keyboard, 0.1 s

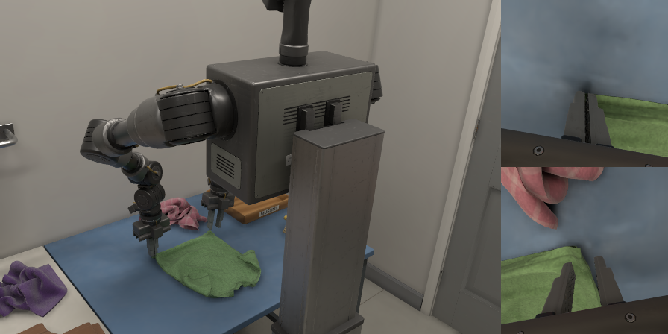R -94 910 1495, -13 99 -11, 78 17 61, 25. L -284 930 1343, 0 100 0, 77 0 64, 2. Base. Camera 1755, 2 41 91, 100 -4 0

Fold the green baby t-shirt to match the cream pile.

R> d6 r11 s10 e1 L> x1
